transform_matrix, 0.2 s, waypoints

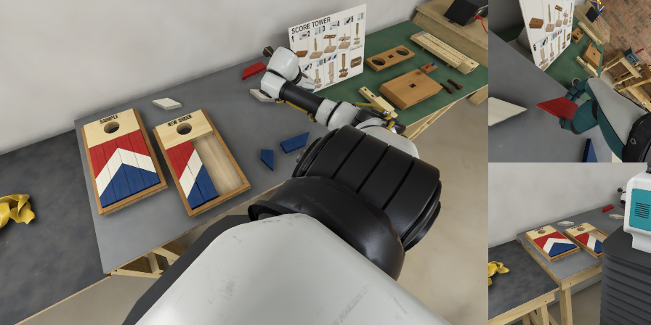R 308 -647 69, 0 0 -100, -29 -96 0, 40, tips 15 20 124, 24 74 125, 7 74 125, -10 43 56, -22 41 51. Base. Head -48 60. Camera 37 -57 667, 33 -37 -87, -74 -67 0
matrix: 0.957 -0.290 0.002 0.308 -0.290 -0.957 -0.003 -0.647 0.002 0.003 -1.000 0.069; gripper: 0.040; thumb: 0.015 0.020 0.124; index: 0.024 0.074 0.125; middle: 0.007 0.074 0.125; ring: -0.010 0.043 0.056; little: -0.022 0.041 0.051
base: 0.000 0.000 0.000
head: -0.838 1.048

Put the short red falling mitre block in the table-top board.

matrix: 0.999 0.047 -0.004 0.333 0.047 -0.999 0.004 -0.578 -0.004 -0.004 -1.000 0.068; gripper: 0.025; thumb: 0.016 0.034 0.122; index: 0.023 0.066 0.124; middle: 0.006 0.067 0.123; ring: -0.011 0.043 0.056; little: -0.021 0.041 0.051
